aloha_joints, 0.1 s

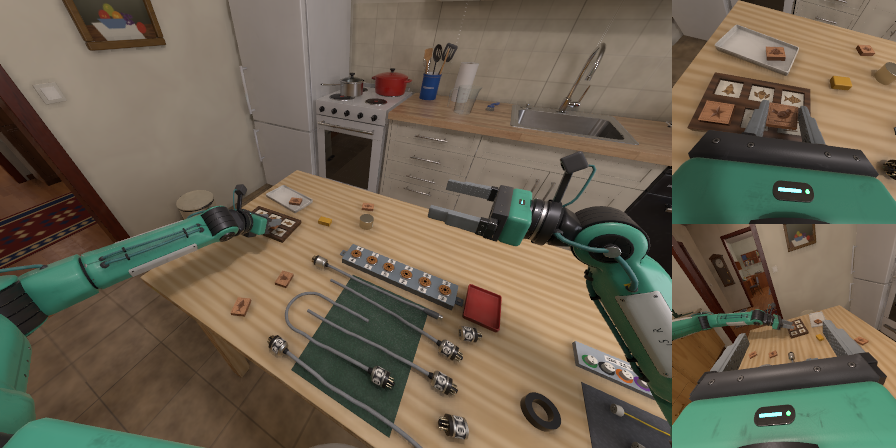R joints 32 45 -14 130 -91 47 -8, 524 -135 325, 44 89 -7, 89 -45 -8, 110. L joints 57 58 -69 100 41 -33 -143, 729 308 60, 79 -28 -55, -33 -94 0, 44. Torso joints 571. Camera 138 12 572, 76 10 -65, 13 -99 0
[0.990, 1.018, -1.203, 1.738, 0.720, -0.583, -2.491, 0.40, 0.562, 0.786, -0.251, 2.261, -1.590, 0.819, -0.137, 1.00, 0.571]

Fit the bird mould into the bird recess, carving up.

[0.958, 0.996, -1.190, 1.759, 0.648, -0.604, -2.436, 0.34, 0.563, 0.786, -0.251, 2.261, -1.591, 0.819, -0.137, 1.00, 0.571]
